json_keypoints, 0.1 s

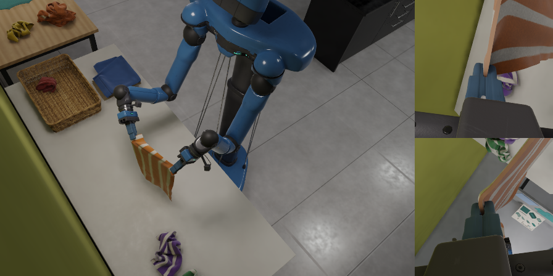R 593 -96 1181, 40 82 -41, -72 1 -70, 4. L 584 167 1198, 67 -26 -69, -72 0 -69, 3. Base. Camera 1088 695 2554, -45 -33 -83, -68 73 8
{"right": {"points": [544.6, -193.9, 1230.2, 601.6, -95.9, 1189.3, 584.6, -95.7, 1172.7]}, "left": {"points": [503.2, 198.7, 1281.2, 575.3, 167.3, 1189.9, 591.8, 167.2, 1205.8]}, "base": [0.0, 0.0, 0.000]}

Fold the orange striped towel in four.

{"right": {"points": [572.6, -193.7, 1222.8, 630.5, -95.9, 1182.3, 612.1, -95.7, 1164.5]}, "left": {"points": [529.7, 198.9, 1279.5, 603.0, 167.6, 1189.3, 617.4, 167.5, 1203.3]}, "base": [0.0, -0.1, 0.000]}
